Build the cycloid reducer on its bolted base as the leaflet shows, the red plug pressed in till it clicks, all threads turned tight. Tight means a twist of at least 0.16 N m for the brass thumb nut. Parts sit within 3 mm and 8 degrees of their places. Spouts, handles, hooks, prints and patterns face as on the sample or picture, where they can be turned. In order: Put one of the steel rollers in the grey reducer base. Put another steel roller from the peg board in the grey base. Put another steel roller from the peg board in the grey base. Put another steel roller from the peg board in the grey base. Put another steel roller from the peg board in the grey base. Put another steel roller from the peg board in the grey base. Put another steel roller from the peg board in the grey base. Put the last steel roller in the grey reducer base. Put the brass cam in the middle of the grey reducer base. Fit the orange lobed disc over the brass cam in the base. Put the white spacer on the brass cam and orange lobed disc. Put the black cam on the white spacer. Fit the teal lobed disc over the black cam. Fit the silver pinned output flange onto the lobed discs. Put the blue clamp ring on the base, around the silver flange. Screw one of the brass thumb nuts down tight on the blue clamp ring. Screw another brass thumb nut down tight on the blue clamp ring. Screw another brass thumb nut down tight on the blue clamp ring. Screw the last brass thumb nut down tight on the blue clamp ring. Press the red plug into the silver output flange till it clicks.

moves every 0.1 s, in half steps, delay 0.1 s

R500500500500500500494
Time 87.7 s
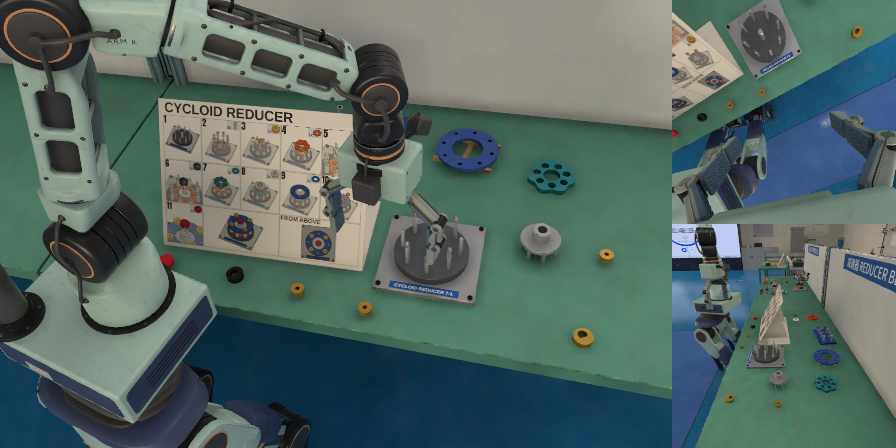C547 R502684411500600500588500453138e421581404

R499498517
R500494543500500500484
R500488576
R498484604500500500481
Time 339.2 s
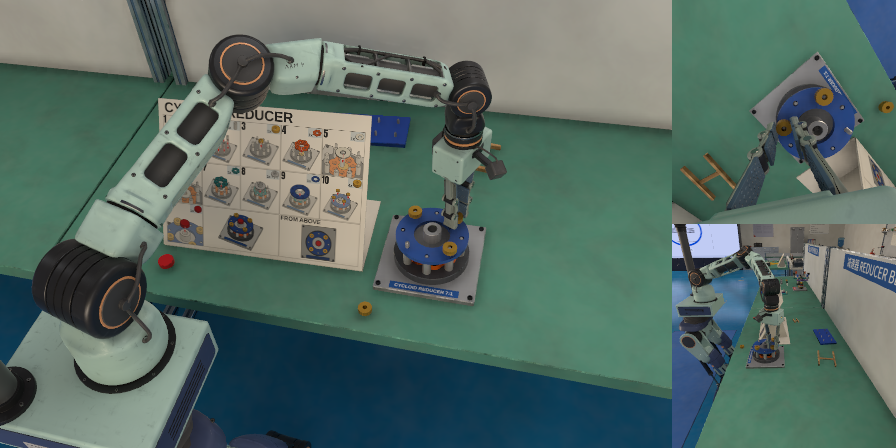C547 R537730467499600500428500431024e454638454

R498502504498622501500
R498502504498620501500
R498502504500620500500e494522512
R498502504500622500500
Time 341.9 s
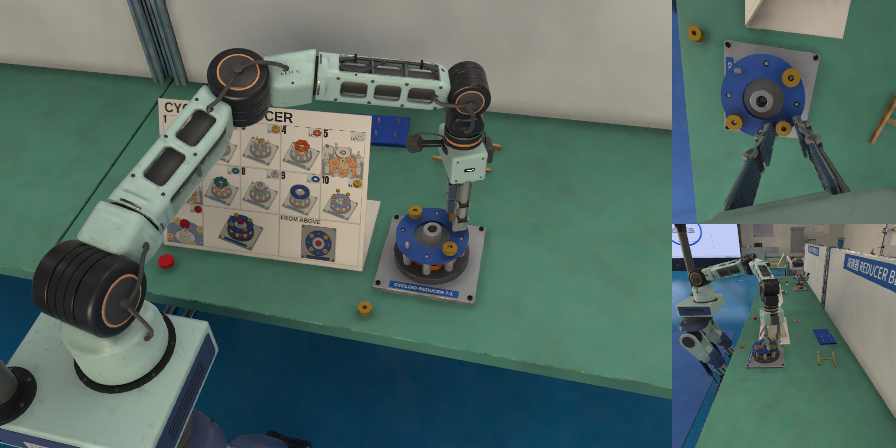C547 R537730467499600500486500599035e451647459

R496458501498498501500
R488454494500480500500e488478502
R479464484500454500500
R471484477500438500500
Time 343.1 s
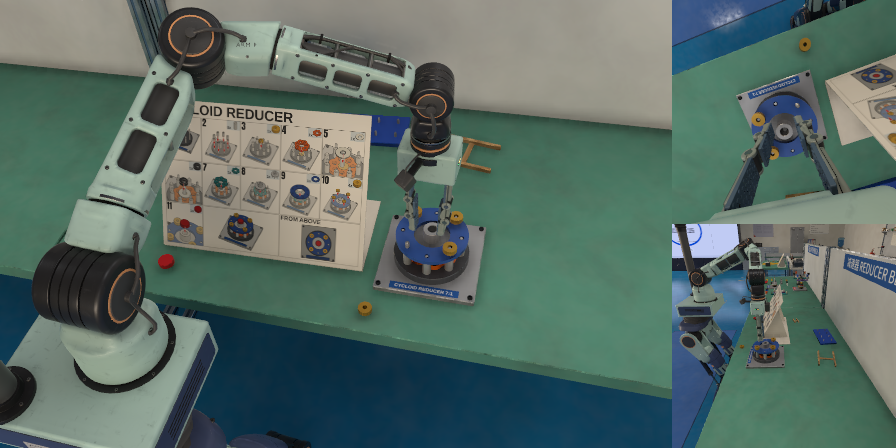C547 R521722455500600500403500526038e438629459

R467502472500426500500e478470489
R469502474498428501500
R467500472498426501500
R469502474500428500500
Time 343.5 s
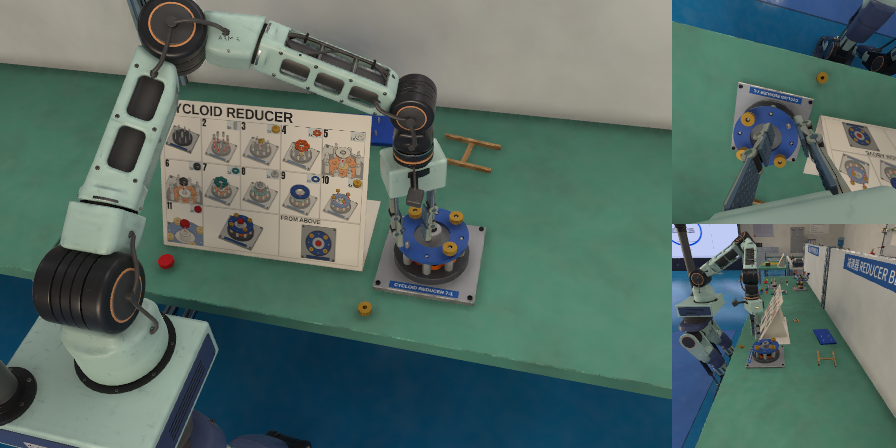C547 R514723449500600500404500471038e434622456

R469504474500428500500
R467508472500426500500e489464478
R469512474500426500500
R469516474500428500500
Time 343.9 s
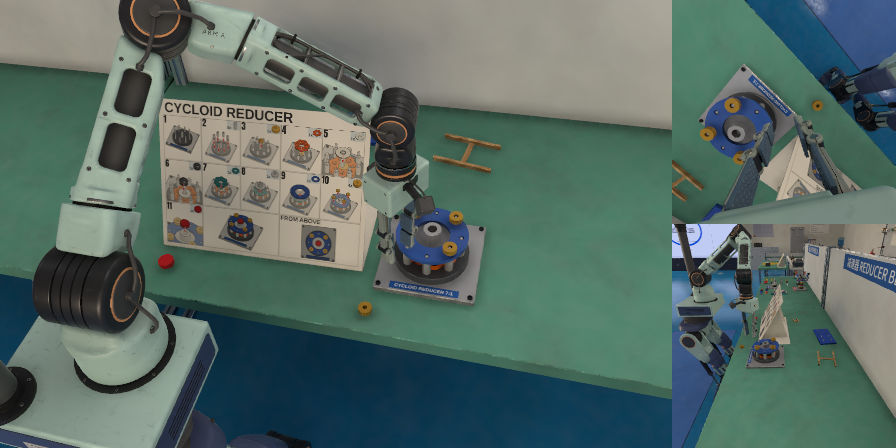C547 R507724443500600500433501426038e431613450

R467522472498426501500
R467528472498428501500
R469532474500428500500
R467536475500426500500e510482474
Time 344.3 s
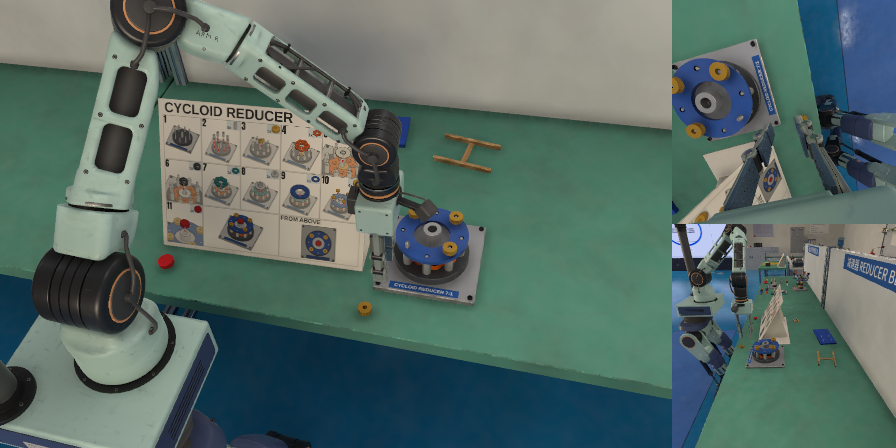C547 R500729437500600500482500402038e431606444

R467536472500428500500e512488477
R470536476500432500500e518488478
R473536476500438500500e522490477
R482534484500458500500e523498487
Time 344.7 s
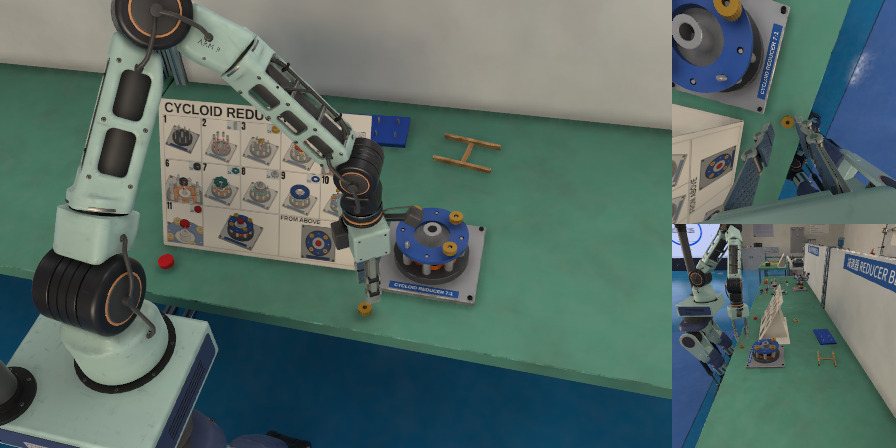C547 R493737432500600500533500406038e434603438

R491534492498478501500e522508498
R496522498
hold
R500500500
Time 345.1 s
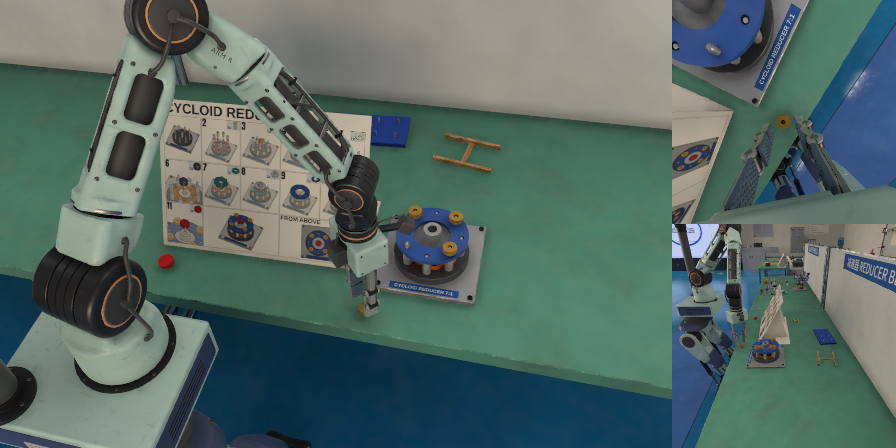C547 R491743430500600500547500412038e439603437

hold
hold
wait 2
R501512502
R503526503
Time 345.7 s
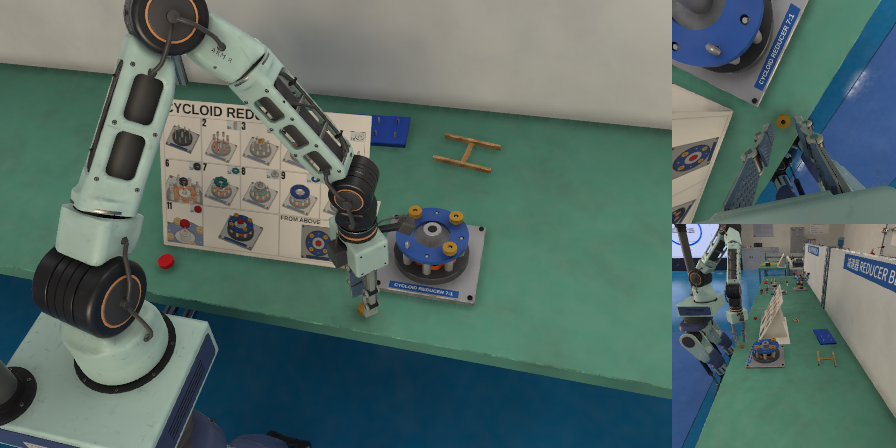C547 R491743430500600500547500412038e439603437

R503532503
R503526500502500499495
R500516500
R500508500500500500480
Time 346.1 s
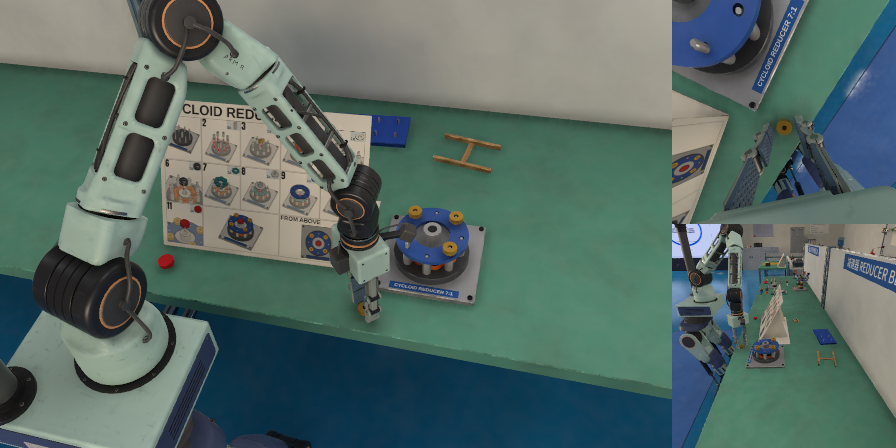C547 R492749431500600500547500412037e443607438

hold
hold
hold
hold
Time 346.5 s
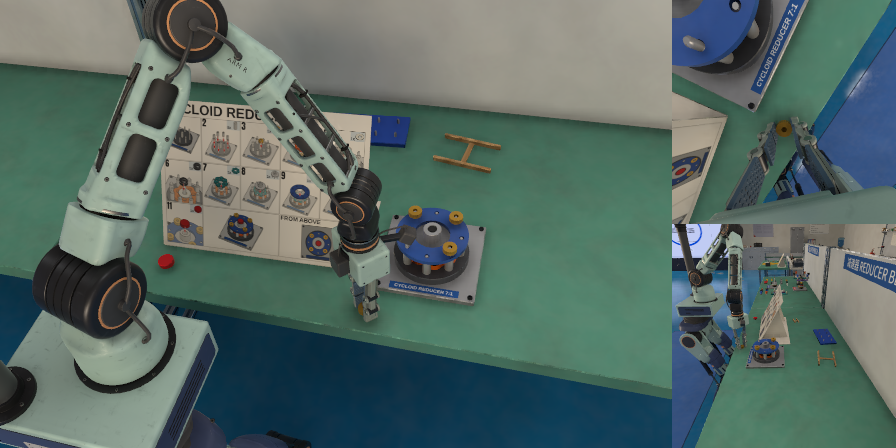C547 R492750431500600500547500412025e443607438

hold
R500494500
R500472500
R500448500500496500500
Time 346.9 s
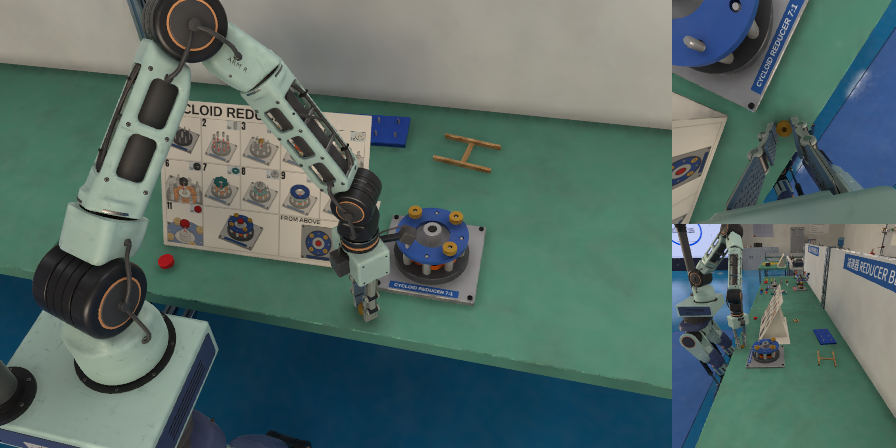C547 R492749431500600500547500412024e443607438

R505436506500474500500
R513440513500452500500
R518456519498436501500e486480483
R518472519498428501500e498490488
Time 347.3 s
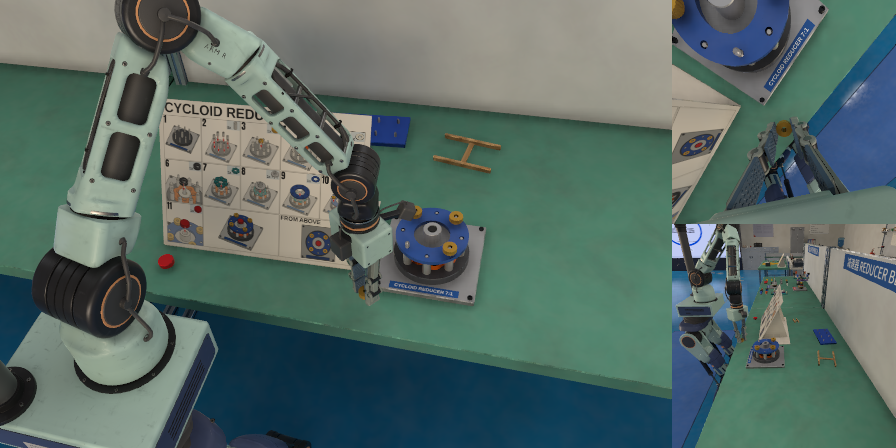C547 R493737432500600501562500422024e437600434

R519478523500426500490
R520478522502424499500
R519480520502426499500
R520480522500426500500
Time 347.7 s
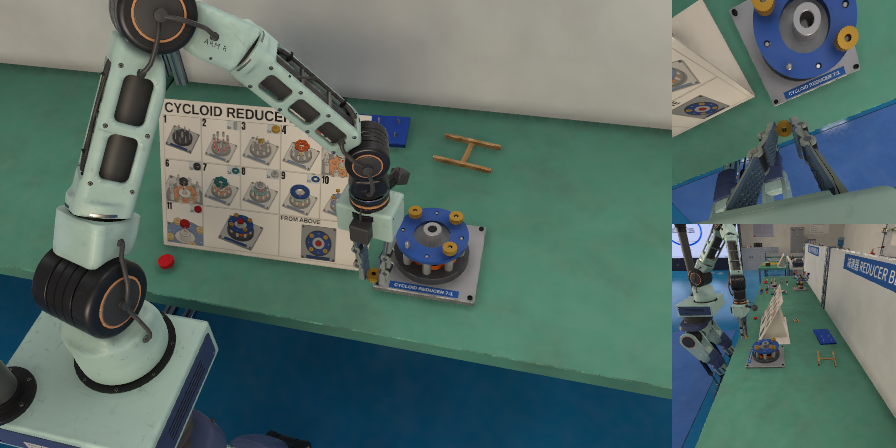C547 R497732437500600500594500467024e438598430

R520478522500424500500
R520478522500424500500
R519480520502424499500
R520480522502422499500e510498490
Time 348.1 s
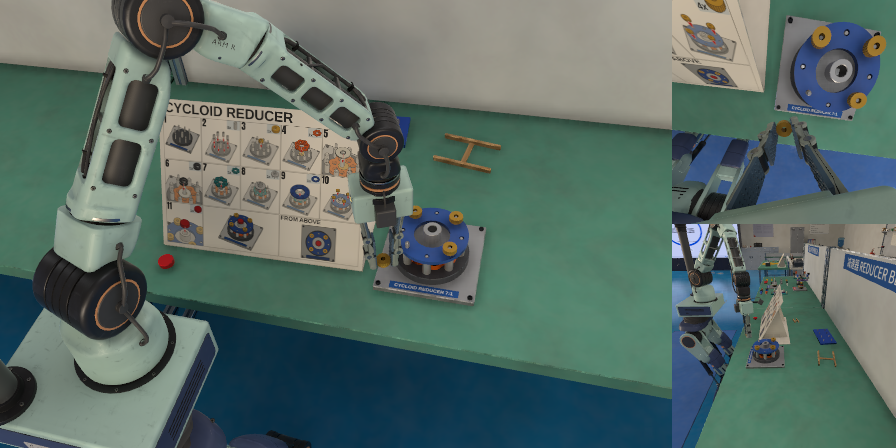C547 R502727441500600500598500522024e440597426

R520482522500424500500e509502492
R519484520500424500500
R519490520500424500500
R520492522502424499500
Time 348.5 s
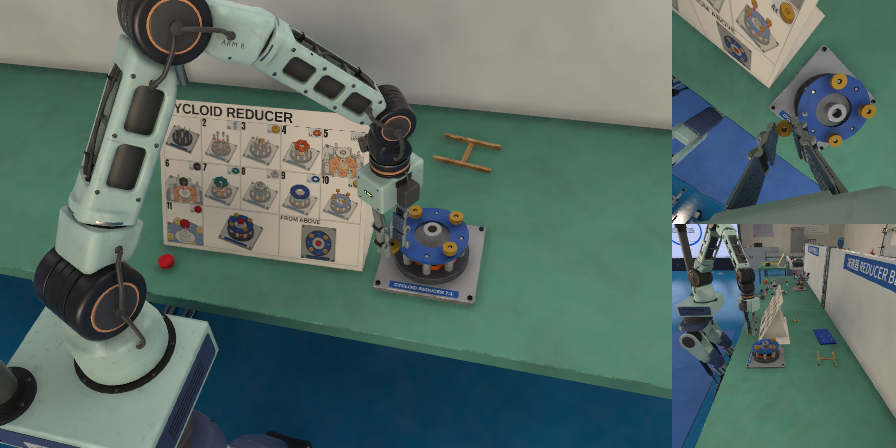C547 R506723446500600500570500572024e443597423

R520496522502424499500
R519498520500428500500
R518500519500430500500
R515504519502438499500
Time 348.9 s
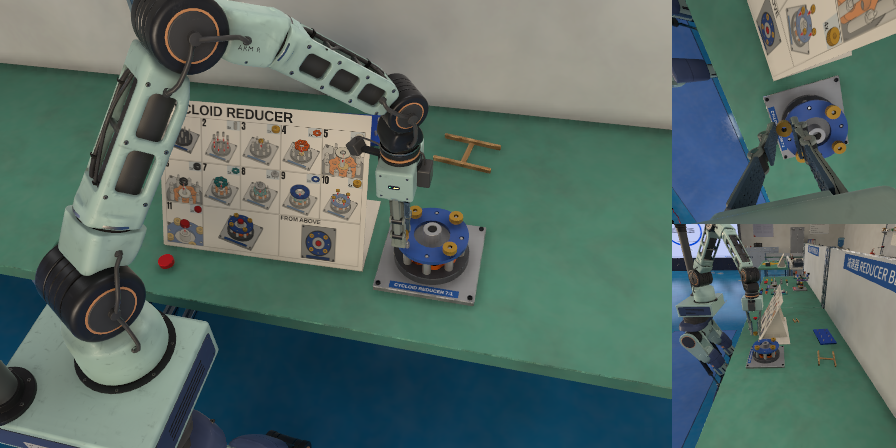C547 R510722451500600500520500598024e448598421

R510512512502458499500
R505522506500478500500
R503518503
hold
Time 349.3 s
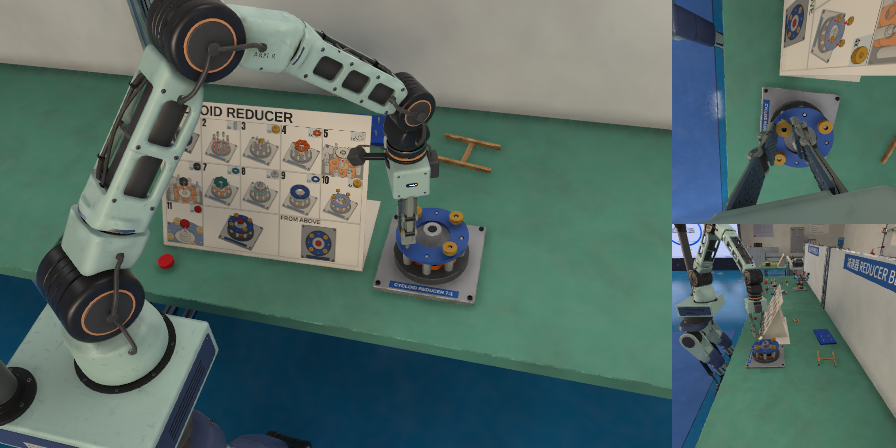C547 R512725454500600500487500599024e452601421

hold
hold
R500500500500500500500
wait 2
R500502497
R500508497
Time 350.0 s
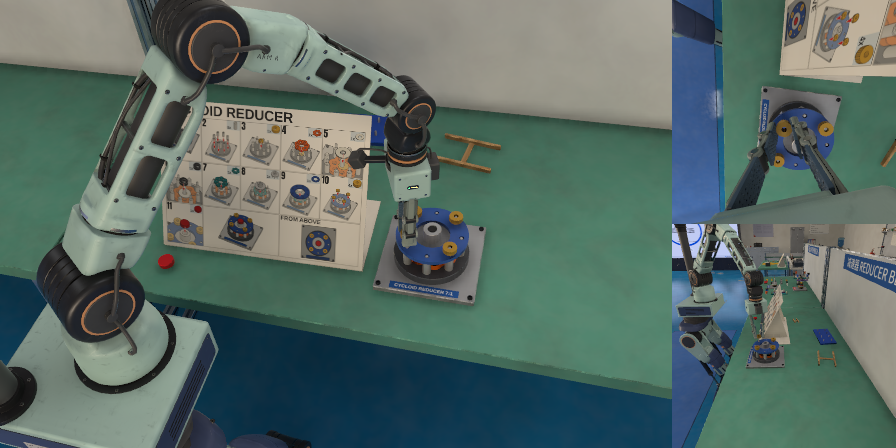C547 R513726454500600500487500599024e452601421

R500510497
R499510498
R500512500
R500512500e510504497
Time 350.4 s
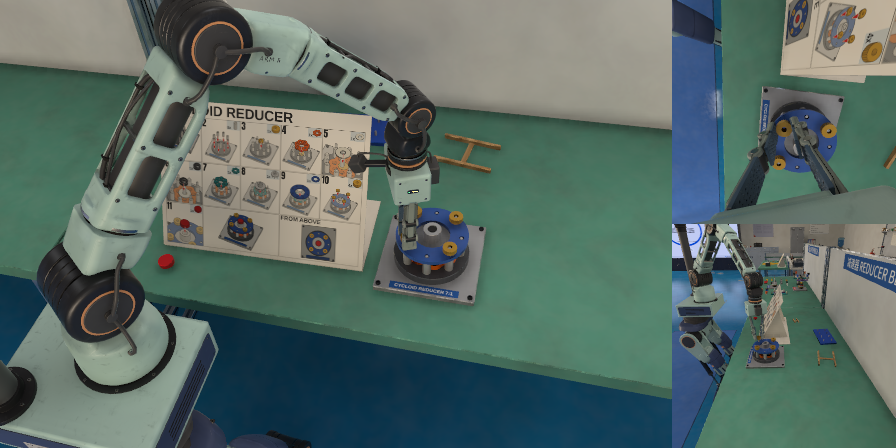C547 R512728453500600500487500599024e453602421

R500512500e509504495
R500510500
R500508500
R500500500
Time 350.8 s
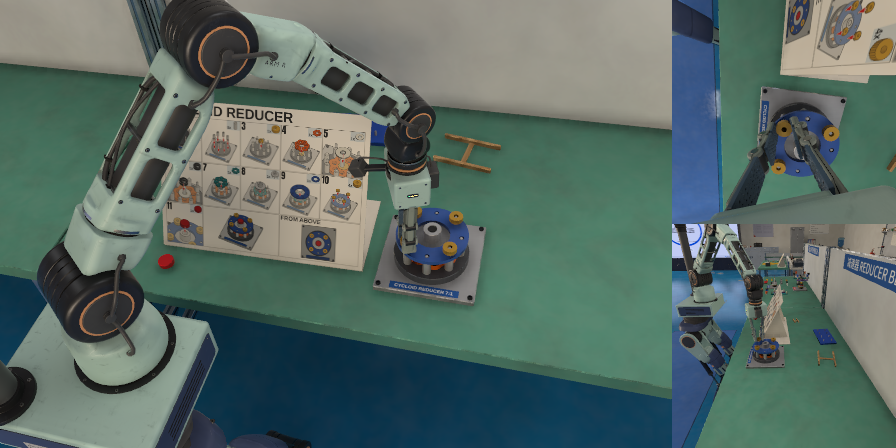C547 R512730453500600500487500599024e455603421

hold
hold
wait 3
R500500500500526500504
R500500500500558500500
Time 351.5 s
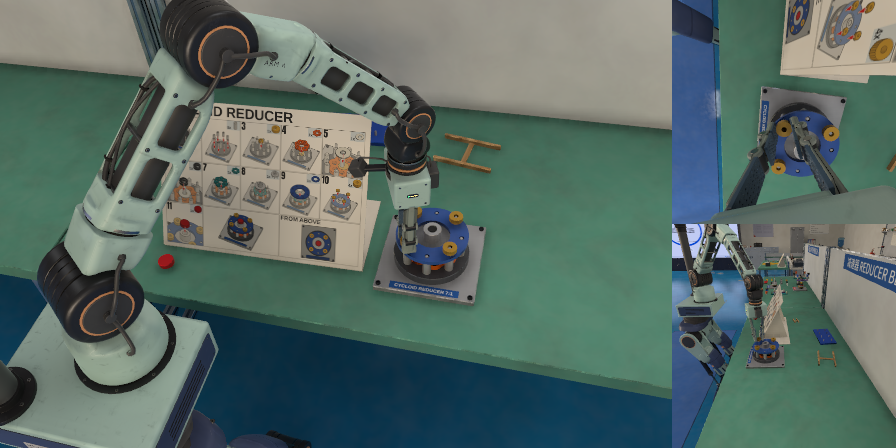C547 R512730453500600500489500599024e454603421

R500500500500588500500
R500500500500608500500
R500500500500620500500
R500500500500620500500e476510540
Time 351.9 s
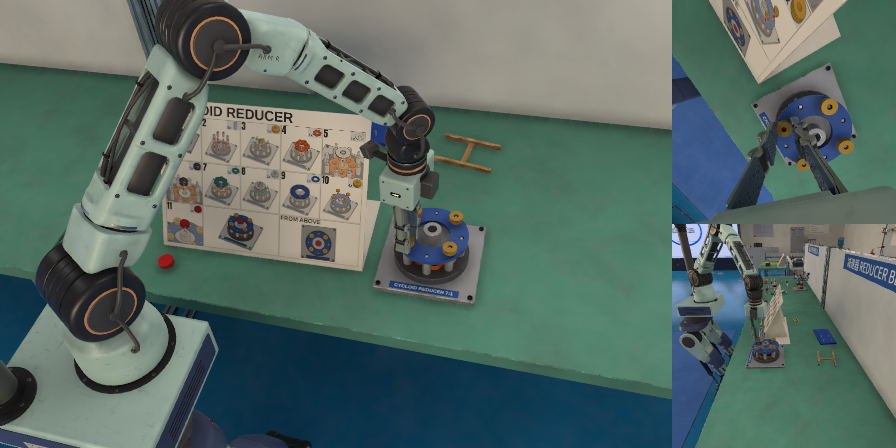C547 R512730453500600500554500584024e452603425

R500500500500620500500
R500500500497620500500
R500500500498620501500
R500500500500622500500
